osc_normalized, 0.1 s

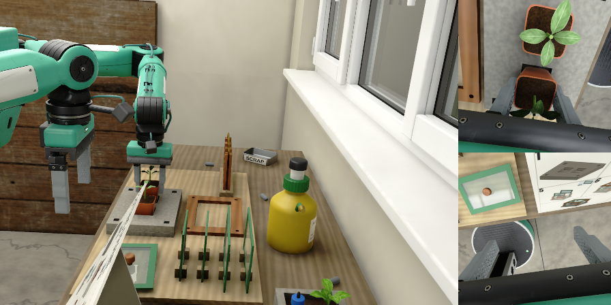R 440 -375 242, 0 0 -100, 0 -100 0, 110. L 509 33 74, 0 0 -100, -100 1 0, 50. Base. Camera 668 -1088 567, 4 95 -32, 100 -2 6

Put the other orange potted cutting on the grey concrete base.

[0.000, 0.000, 0.000, 0.000, 0.000, 0.000, -1.00, 0.002, 0.001, -0.020, 0.000, 0.000, 0.000, 0.13, 0.000, 0.000, 0.000]
